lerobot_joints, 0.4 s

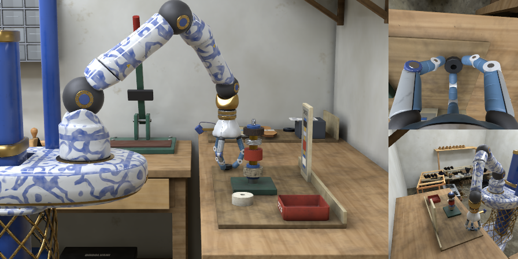R joints -12 45 27 99 -27 43 -9, 471 260 32, 0 1 -100, 47 88 1, 37, tips 0 -26 146, 24 14 146, -23 13 146. Torso joints 540. Base. Camera 338 -1628 457, 2 99 -16, 100 -2 0
{"j1.pos": -12.1, "j2.pos": 44.8, "j3.pos": 27.2, "j4.pos": 98.6, "j5.pos": -27.2, "j6.pos": 43.2, "j7.pos": -9.5, "grip.pos": 26, "thumb_x.pos": 0.0, "thumb_y.pos": -26.1, "thumb_z.pos": 145.6, "index_x.pos": 23.5, "index_y.pos": 13.7, "index_z.pos": 146.0, "middle_x.pos": -22.9, "middle_y.pos": 12.8, "middle_z.pos": 145.9, "t1.pos": 539.7, "forward.pos": 0.0, "left.pos": 0.0, "turn_left.pos": 0.0}

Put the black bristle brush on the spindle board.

{"j1.pos": -9.3, "j2.pos": 37.4, "j3.pos": 30.1, "j4.pos": 97.9, "j5.pos": -22.4, "j6.pos": 50.6, "j7.pos": -10.9, "grip.pos": 50, "thumb_x.pos": 0.0, "thumb_y.pos": -43.4, "thumb_z.pos": 146.6, "index_x.pos": 37.1, "index_y.pos": 22.2, "index_z.pos": 147.0, "middle_x.pos": -38.0, "middle_y.pos": 21.5, "middle_z.pos": 146.9, "t1.pos": 539.8, "forward.pos": 0.0, "left.pos": 0.1, "turn_left.pos": 0.0}
